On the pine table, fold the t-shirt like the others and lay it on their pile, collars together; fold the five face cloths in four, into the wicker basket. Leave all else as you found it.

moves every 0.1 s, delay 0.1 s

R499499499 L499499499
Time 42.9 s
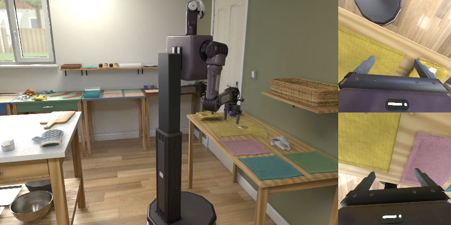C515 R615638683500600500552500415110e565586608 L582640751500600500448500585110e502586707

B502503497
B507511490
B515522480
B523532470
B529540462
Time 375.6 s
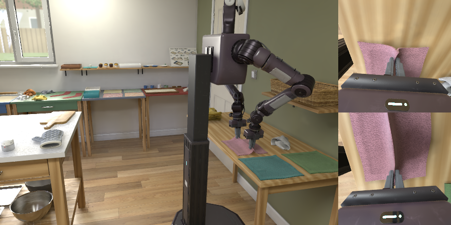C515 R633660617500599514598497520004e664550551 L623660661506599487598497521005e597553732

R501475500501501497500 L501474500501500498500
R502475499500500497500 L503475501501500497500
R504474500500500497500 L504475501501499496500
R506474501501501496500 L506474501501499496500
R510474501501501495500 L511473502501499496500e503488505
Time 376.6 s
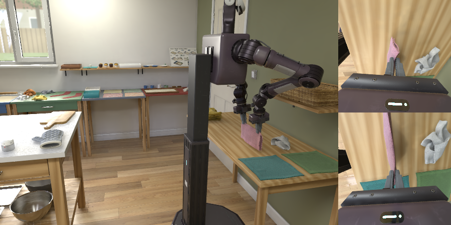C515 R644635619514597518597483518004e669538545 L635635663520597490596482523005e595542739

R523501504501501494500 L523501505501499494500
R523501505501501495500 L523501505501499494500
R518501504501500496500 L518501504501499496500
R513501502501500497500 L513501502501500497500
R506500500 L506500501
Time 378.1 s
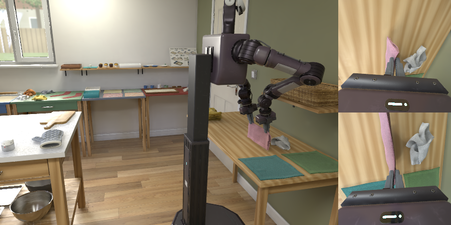C515 R657636622524595519595473517004e670535546 L647636666530595493593473523005e597543738

hold
hold
hold
hold
hold
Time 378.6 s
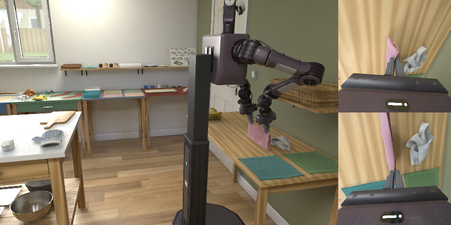C515 R657636622524595519595473517004e670535546 L647636666530595493593473523005e597543738

hold
hold
hold
hold
R499504499500501499500 L498504499
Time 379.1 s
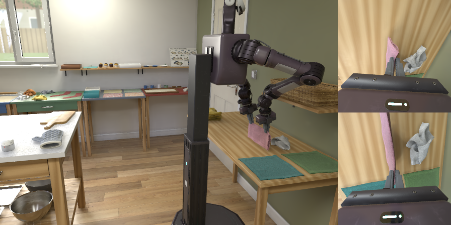C515 R657636622524595519595473517004e670535546 L647636666530595493593473523005e597543738

R497509499 L496509499500500499500
R492512498501500498500 L493512498501499498500
R488513497501500497500 L488513498501499497500
R482511495501500496500e497509505 L481511495501500497500
R476508494501501496500e498509506 L477509494501500497500
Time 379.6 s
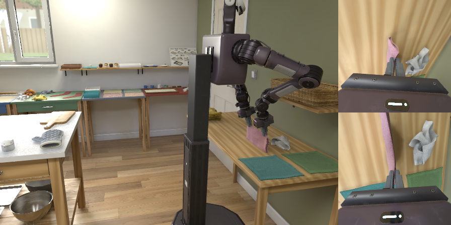C515 R653642621527594520594470516004e669539547 L644642666532594494592470524005e595544738

R476508494501501496500e497510507 L476509494501499496500
R477511495501501496500e497511509 L477510495501499495500
R479513495501501495500e497510513 L478512495501500495500
R481513495501500495500 L481513495501500495500
R482515495501500495500 L482515496501499495500
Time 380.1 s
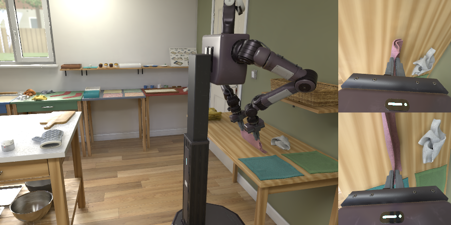C515 R641648619534592521592463514004e667544551 L631648663539592496590463524005e592547738

R483518495501501495500 L483517497501499494500
R484519496501501495500 L486519497501499494500
R486520496501501495500 L487520497501499495500e497521486
R489520497501500495500 L489519497501499495500e489521487
R491519498501500496500e487520502 L491518498501499495500e488519488
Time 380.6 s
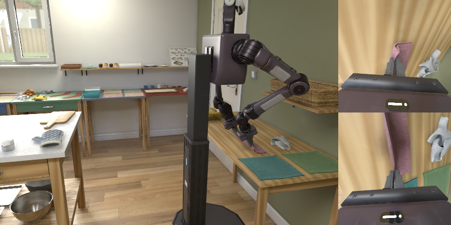C515 R633658617542588522588454512004e665551564 L623658661547588498586454524005e593555732

R493515499501501497500e485522483 L494515498
R497510496501501498500e487517484 L497510498500499498500
R499504497501500498500e493508493 L499504498
R500501499
hold
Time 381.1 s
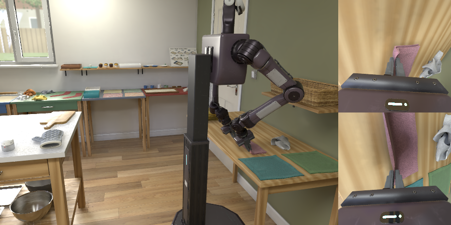C515 R631664616546586522586451511004e659559561 L621664660551586499583451525005e590562727

hold
hold
hold
R500499499500500500522 L499500499501500500521
hold
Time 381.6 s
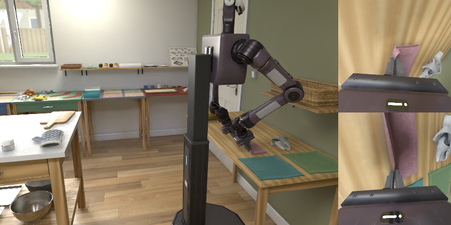C515 R631664616546586522586451511004e658559561 L621664661551586499583451525005e590562727

L499499500
R499500499
hold
hold
hold
hold
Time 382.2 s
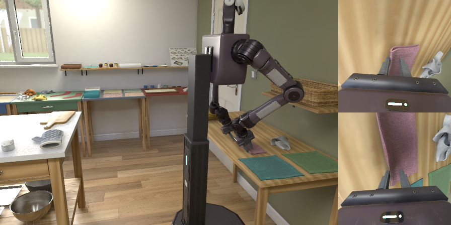C515 R631664616546586522586451511026e659559561 L621664661551586499583451525026e590562727

R496494498e500500496 L496494499e492499503
R493489497e499501491 L493489499e486498505
R492487496e496504487 L491487500
R492486496e493506485 L491486499
R493486496e491507486 L492487499
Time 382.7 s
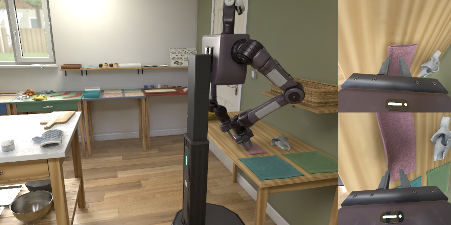C515 R628660615546586522586451511026e658560558 L618660661551586499583451525026e586561728

R494488496e491507489 L493488499
R496493497e494505495 L495493500
Re498502500 L498497500
hold
hold
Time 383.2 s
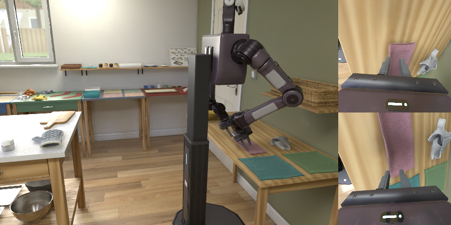C515 R626656614546586522586451511026e654563553 L616656661551586499583451525026e585560730

hold
hold
R500497496500500501516 L500497498501503500524
R502493493500500502500 L502493497503506501500
R504489488499499504500 L505489496505510503500
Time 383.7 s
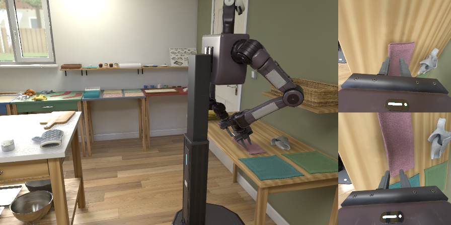C515 R626655613545586522587452511026e655562552 L616655661551586499584451522026e585560730

R505487485499499506500 L506486494506513504500
R506486482499499507500 L507485493507515504500
R507485480499499507500 L507485492507516504500
R506486479499499507500 L508486492507516505500
R506488479498499507500 L507488493508516505500
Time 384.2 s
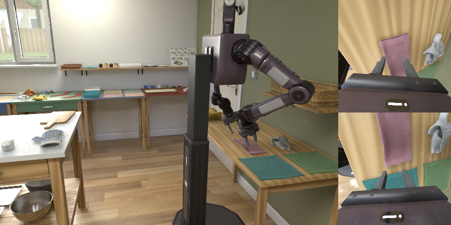C515 R630648604534592521592463514042e653554531 L620648657544590497590456493050e589555733

R507491478498499507500 L507491493508516504500
R507494477499499507500 L507494492507517504500
R507497476499499506500 L507497492507517504500
R507499475499499506500 L506499493507517504500
R506500474499499506500 L507500492507517503500
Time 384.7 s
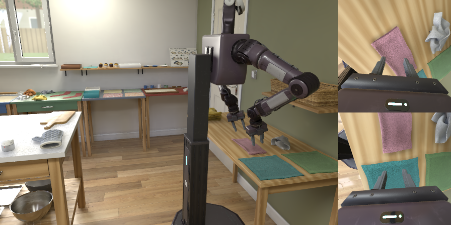C515 R634644592522596519595475516042e643543510 L625644653535593498585467459050e590553734

R507501473498499505500 L507500493507517502500
R508501473498499504500 L506501492507517502500
R508501472499499504500 L507502492507517503500
R508501472499499505500 L507502491507517503500
R508502471499500505500 L507502492507517502500
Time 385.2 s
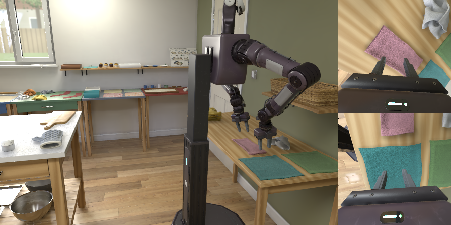C515 R639645577513598517597484519042e637532501 L630645649530595500568478430050e592558730

R508503469499500505500 L507503492507517502500
R508503468499499505500 L507504492507517502500
R508504468499499504500 L507505491506517502500
R508505468499499504500 L507506491506517502500e515509484
R508505468499499504500 L507507492507516502500e516508483
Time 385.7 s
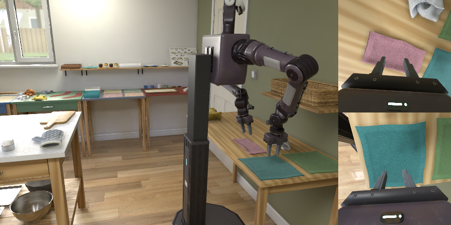C515 R644647559503599516598494520042e630524496 L634647644527596503542491410050e596565722

R508505471499500504500 L506507493506515502500
R505505478499500503500 L504506494504511502500
R503503485499500502500 L502505497503507501500
R501501493 L501502499502504500500
hold
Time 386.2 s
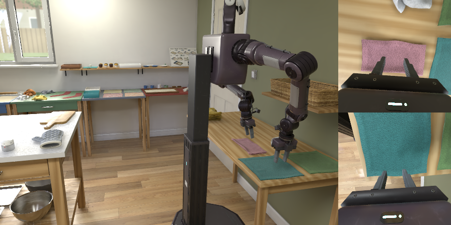C515 R647649546497599514598500520042e628522494 L637650641525597506521500402050e603568715

R499499501
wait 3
L499500501
L498500502
hold
L499499501
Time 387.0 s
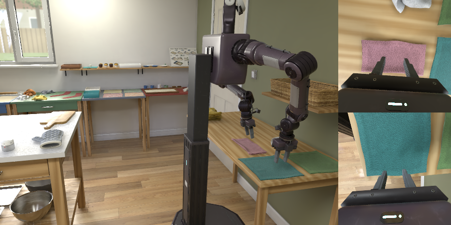C515 R648649546497599514598500520042e628522494 L637650641525597506521501402050e603568714

hold
R499500501
L499503501
R499499501 L499510501
L499516501
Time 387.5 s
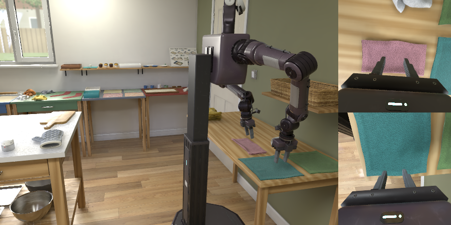C515 R648650547497599514598500520042e628522494 L637651641525597506521501402050e603568714

L498520501
L499523502
L498524502
L499521501
L499517501
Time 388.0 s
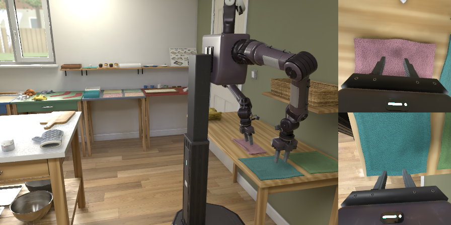C515 R648649547497599514598500520042e628522494 L637664641525597506521501402050e608566713

L499511501
L499505501
hold
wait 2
L498502502500500500490
hold
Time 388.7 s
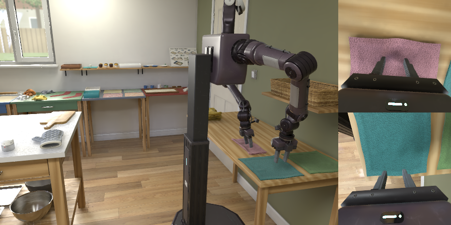C515 R648649547497599514598500520042e628522494 L637667641525597506521500402050e609567711

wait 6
L499502501500500500490
L499502501500500500490
L498502502500500500490
hold
hold
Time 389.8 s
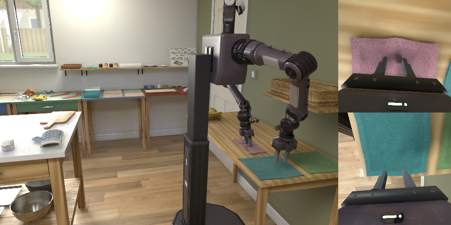C515 R648649547497599514598500520042e628522494 L637667641526596506521500402040e609566712

L499503501500500500497
hold
hold
hold
hold
L499502501500500500490
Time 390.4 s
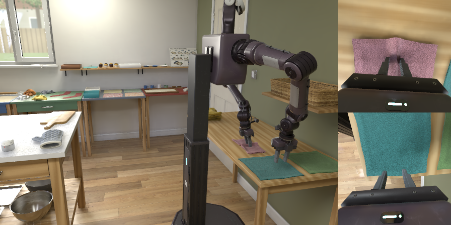C515 R648649547497599514598500520042e628522494 L637667641526596506521500402028e609566712

L499502501500500500490
L498503501500500501497
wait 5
L498502502500500500492
L498502502500500500492
L498503501500500500492
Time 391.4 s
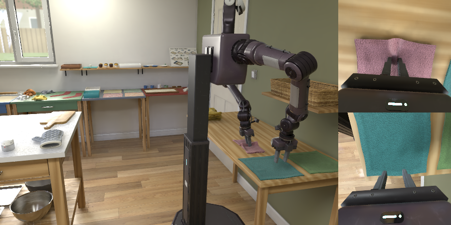C515 R648649547497599514598500520042e628522494 L637667641525597506521500402017e609567712

hold
hold
L498503502500500500495
L498503502500500500495
hold
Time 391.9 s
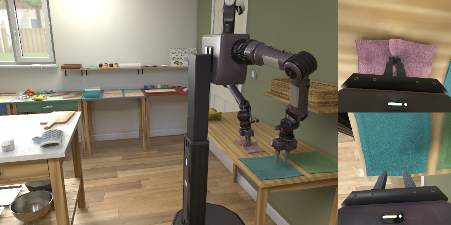C515 R648649547497599514598500520042e628522494 L637667641526596506521500402009e609566712

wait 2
L498497501
L498491501
L499482501
L499474501
L499471501
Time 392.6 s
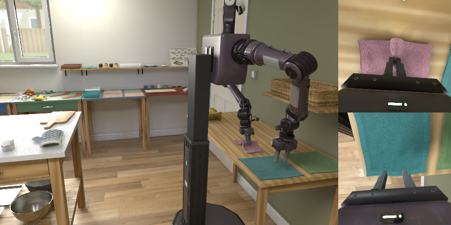C515 R648649547497599514598500520042e628522494 L637663641526597506521500402008e608566713

L499470500
L499470500
L499471500
L499471501
L499472500
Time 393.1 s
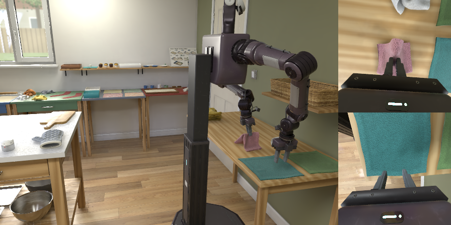C515 R648649547497599514598500520042e628522494 L637647641526597505521500402008e601568715

L499478499e477521478
L499486501e476520478
L498494502e485512486
Le495504494
hold
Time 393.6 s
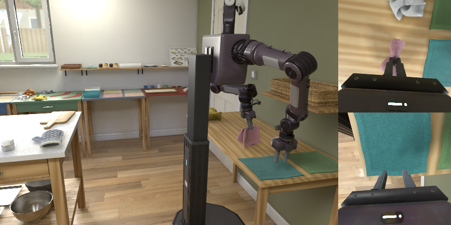C515 R647649547497599514598500520042e628522494 L637636641525597505521500402008e590577707

hold
hold
hold
hold
hold
